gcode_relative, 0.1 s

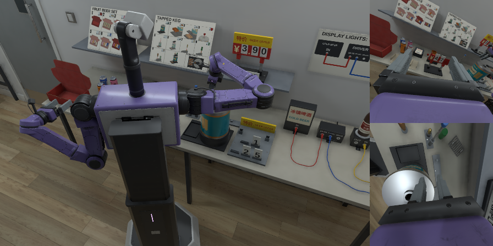R 414 -362 1081, 27 6 -96, 88 -42 22, 30. L 245 427 1156, 90 -43 -7, -41 -89 20, 94. Base. Camera -895 -188 1977, 75 0 -66, -4 -100 -4

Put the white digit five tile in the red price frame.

T1 G91 G1 X-13.7 Y-20.4 Z1.0 A-0.5 B0.2 C-0.7 S29.7
